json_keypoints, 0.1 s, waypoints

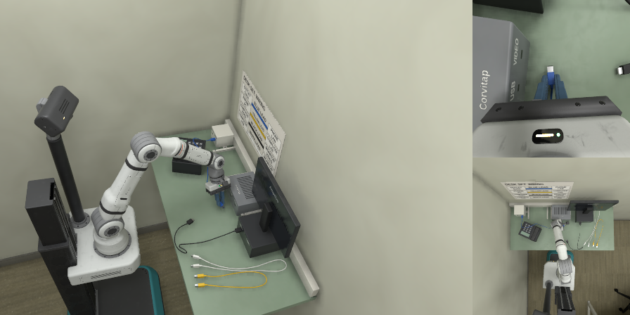R 570 47 33, 10 -34 -94, -96 -29 1, 13. Base. Camera 187 -1031 1458, 27 66 -70, 96 -28 10
{"arm": {"points": [558.1, 87.4, 145.8, 585.3, 51.9, 33.3, 553.9, 42.4, 33.5]}, "base": [0.0, 0.0, 0.000]}

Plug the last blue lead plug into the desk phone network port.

{"arm": {"points": [545.0, 110.8, 213.1, 571.9, 76.4, 100.5, 548.0, 67.0, 100.6]}, "base": [0.2, 0.0, 0.000]}
